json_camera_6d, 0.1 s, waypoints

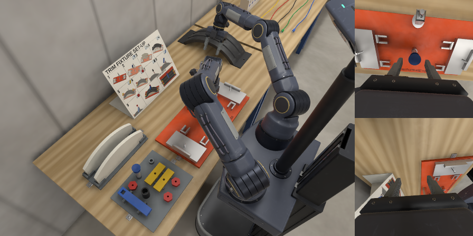R 194 -388 1388, -24 82 52, 81 46 -36, 70. L 145 -87 1185, 0 59 80, 58 -66 48, 60. Base. Camera 1046, -1 -60 -80
{"right": {"position": [0.194, -0.388, 1.388], "rotation": [0.531, -0.338, 0.777, 0.813, 0.460, -0.356], "gripper": 0.070}, "left": {"position": [0.145, -0.087, 1.185], "rotation": [-0.813, -0.466, 0.349, 0.582, -0.656, 0.481], "gripper": 0.060}, "base": [0.000, 0.000, 0.000]}

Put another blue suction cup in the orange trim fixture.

{"right": {"position": [0.194, -0.387, 1.388], "rotation": [0.534, -0.339, 0.774, 0.811, 0.464, -0.356], "gripper": 0.070}, "left": {"position": [0.126, -0.086, 1.153], "rotation": [-0.811, -0.466, 0.353, 0.585, -0.654, 0.479], "gripper": 0.060}, "base": [0.001, 0.001, 0.001]}
